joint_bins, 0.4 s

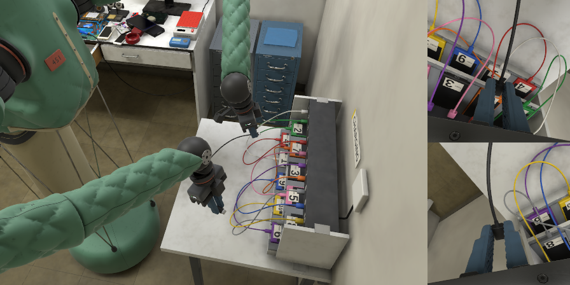R joints 107 55 -124 121 -111 67 -90, 713 -291 219, 29 -10 -95, 33 94 0, 15. L joints 102 24 -115 106 -104 72 -75, 770 2 230, 29 10 -95, -33 95 0, 11. Torso joints 802. Base. Camera 842 -772 1080, -17 63 -76, 97 23 -3

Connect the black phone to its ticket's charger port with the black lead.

133 125 127 112 143 109 63 0 120 114 131 95 133 110 62 0 127 128 128 128
